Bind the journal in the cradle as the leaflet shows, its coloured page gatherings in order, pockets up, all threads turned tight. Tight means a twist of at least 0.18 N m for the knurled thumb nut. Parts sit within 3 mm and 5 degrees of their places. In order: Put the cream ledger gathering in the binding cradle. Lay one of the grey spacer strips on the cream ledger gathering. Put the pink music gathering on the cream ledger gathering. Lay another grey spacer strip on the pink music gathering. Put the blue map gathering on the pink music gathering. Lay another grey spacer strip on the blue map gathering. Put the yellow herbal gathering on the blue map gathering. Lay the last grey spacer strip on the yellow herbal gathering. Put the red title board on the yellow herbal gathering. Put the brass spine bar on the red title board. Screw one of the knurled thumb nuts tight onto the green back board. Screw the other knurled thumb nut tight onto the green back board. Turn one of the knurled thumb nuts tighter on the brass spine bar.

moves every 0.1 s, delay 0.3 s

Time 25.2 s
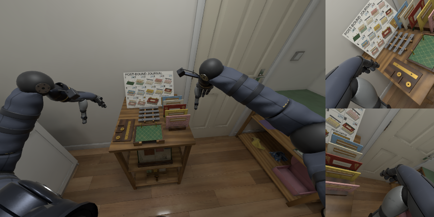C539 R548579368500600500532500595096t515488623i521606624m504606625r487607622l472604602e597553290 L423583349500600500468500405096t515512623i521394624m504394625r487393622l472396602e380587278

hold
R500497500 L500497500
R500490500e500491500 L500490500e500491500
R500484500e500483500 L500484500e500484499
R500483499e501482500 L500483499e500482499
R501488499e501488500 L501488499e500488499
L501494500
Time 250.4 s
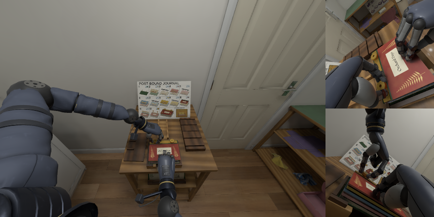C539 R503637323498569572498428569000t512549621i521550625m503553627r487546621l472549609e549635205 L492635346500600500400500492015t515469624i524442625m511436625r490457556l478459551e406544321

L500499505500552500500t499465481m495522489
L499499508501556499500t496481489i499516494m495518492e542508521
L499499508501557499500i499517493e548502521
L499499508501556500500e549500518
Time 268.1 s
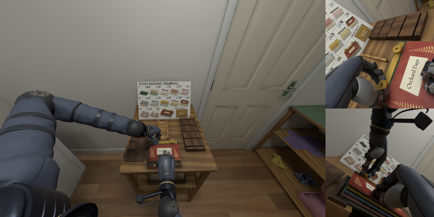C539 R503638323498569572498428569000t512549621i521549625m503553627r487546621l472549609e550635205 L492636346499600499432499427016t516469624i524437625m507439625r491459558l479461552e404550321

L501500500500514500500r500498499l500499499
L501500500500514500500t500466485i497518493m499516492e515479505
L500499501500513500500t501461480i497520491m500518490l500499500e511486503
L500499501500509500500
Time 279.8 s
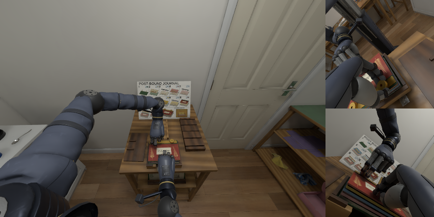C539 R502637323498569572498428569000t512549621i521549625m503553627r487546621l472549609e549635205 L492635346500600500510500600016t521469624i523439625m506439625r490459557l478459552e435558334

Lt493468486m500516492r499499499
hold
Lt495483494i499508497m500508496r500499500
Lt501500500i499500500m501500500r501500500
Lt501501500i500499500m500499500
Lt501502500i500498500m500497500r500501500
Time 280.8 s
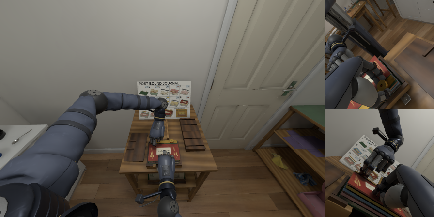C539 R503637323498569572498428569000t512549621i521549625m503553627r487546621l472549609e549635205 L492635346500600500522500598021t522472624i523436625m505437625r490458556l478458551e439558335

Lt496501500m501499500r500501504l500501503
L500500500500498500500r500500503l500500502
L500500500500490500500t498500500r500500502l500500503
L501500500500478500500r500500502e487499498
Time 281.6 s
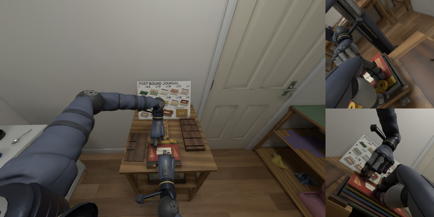C539 R502637323498569572498428569000t512549621i521549625m503553627r487546621l472549609e549635205 L492636346500600500499500600029t515476624i524432625m506431625r490460563l478460557e436558335

L501500502500473499500
L500500500500487500500
hold
hold
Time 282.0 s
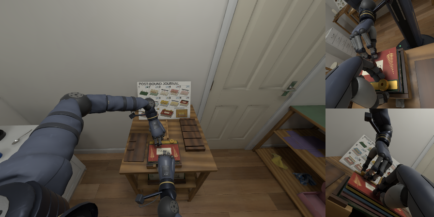C539 R502638323498569572498428569000t512549621i521549625m503553627r487546621l472549609e549635205 L492636347500600500450500586029t515475624i524432625m506431625r490460566l479461559e424559331

Lt501493501i497508501
L500500501t502481499i498508501
Li498509500
Lt502477496i499513497
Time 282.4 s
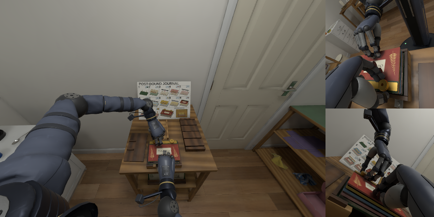C539 R502638323498569572498428569000t512549621i521549625m503553627r487546621l472549609e549635205 L492636347500600500444500583029t515475624i524432625m506431625r490460566l479461559e421559330

Lt503472492i499515496
Lt503467489
Lt503467488
Lt502467488m500503499
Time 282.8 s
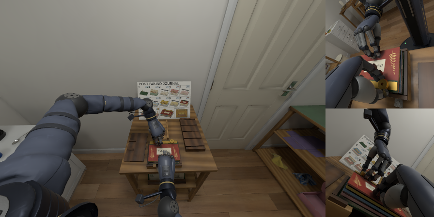C539 R503638323498569572498428569000t512549621i521549625m503553627r487546621l472549609e549635205 L492636347500600500444500583022t515469626i522435627m506429626r490460566l479461559e421559330

Lt502466487
hold
hold
Lt503473488i498512498
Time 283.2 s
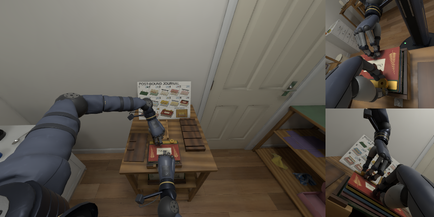C539 R503638323498569572498428569000t512549621i521549625m503553627r487546621l472549609e550635205 L492636347500600500444500583021t514466626i523434627m507428626r490460566l479461559e421559330

Lt503472488i498514497
hold
Li499515496
hold
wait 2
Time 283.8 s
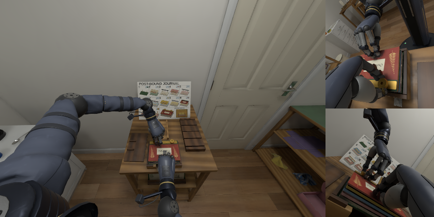C539 R503638323498569572498428569000t512549621i521549625m503553627r487546621l472549609e550635205 L492636347500600500444500583021t514466626i522433628m507428626r490460566l479461559e421559330

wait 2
L503501498500509500500
L503501498500517500500e514499505
L503501497500519500500
L503500497500520500500m500501500
L503501497500520500500m500501500
L502501497500519500500t500472489e517499505
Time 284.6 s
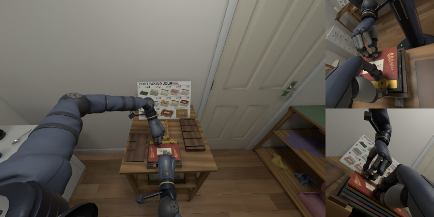C539 R503637323498569572498428569000t512549621i521549625m503553627r487546621l472549609e550635205 L492635347500600500454500589020t515466626i522433628m507430626r490460566l479461559e424558331

L502501497500512501500
L501501497500505501500
hold
hold
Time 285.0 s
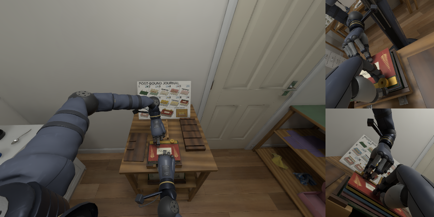C539 R503637323498569572498428569000t512549621i521549625m503553627r487546621l472549609e549635205 L493635347501600500481500598019t516466626i522432628m507431625r490460566l479461559e431558333

L501501497499509500500
L501501496499517500500
L501501496500519500500
L501500496500518500500
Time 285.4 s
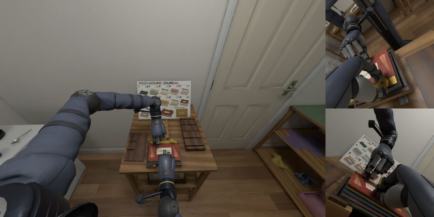C539 R503637323498569572499428569000t512549621i521549625m503553627r487546621l472549609e549635205 L493635347500600501484500599019t516466626i522432628m507432625r490460566l479461559e432557334

L501501497500512500500
L501501497e505497501
hold
hold
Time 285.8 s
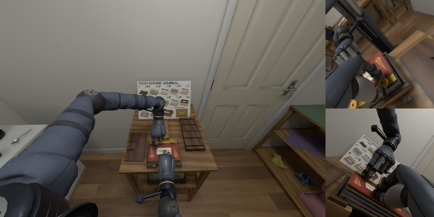C539 R502637322498569572499428569000t512549621i521549625m503553627r487546621l472549609e549635205 L493635347501600500509500600019t517466626i522432628m507432625r490460566l479461559e437558335

L502501496499511500500
L502501496499520500500
L502501496500515500500
L501500496500506500500
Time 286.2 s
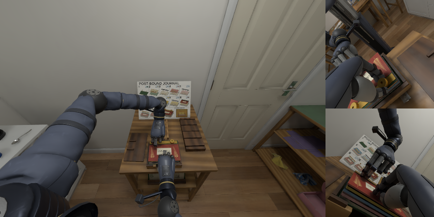C539 R503637323498569572498428569000t512549621i521549625m503553627r487546621l472549609e549635205 L493635347500600500512500599019t517465626i522432628m507432625r490460566l479461559e438558335

hold
hold
L502501496500512500500
L502501496500521500500e514496502
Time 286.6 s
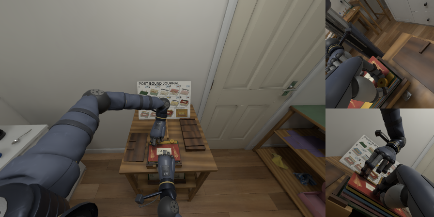C539 R502637323498569572498428569000t512549621i521549625m503553627r487546621l472549609e549635205 L493635347500600500530500595019t518465626i522432628m507432625r490460566l479461559e441558335

L501501496499515500500
L500501497499506500500
hold
hold
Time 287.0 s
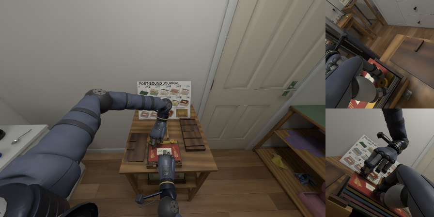C539 R503637323498569572498428569000t512549621i521549625m503553627r487546621l472549609e549635205 L493635346501600500544499590019t516465626i522431628m507431625r490460566l479461559e444557336

Lt500486496i500508499
L499501497500500501500t501500500i501500500
L499500497500498501500t500502500i500499500m500498500
L499500498500494500500t499502499i499497499m500497500
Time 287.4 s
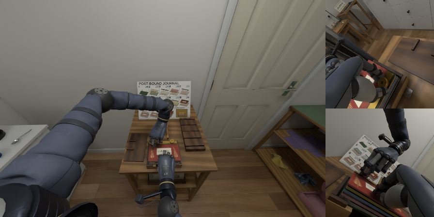C539 R502637323498569572498428569000t512549621i521549625m503553627r487546621l472549609e549635205 L493635346501600500549500587019t516465626i522431628m507432625r490460566l479461559e445557336

L499500500499482500500t499502499i499495499m500495500
L499500501498470501500t499509499i499493499m500492500
L499500502497463500500t499508499i501498499m500495500e479503497
L499501502497459500500t499506499i502502499m500499500
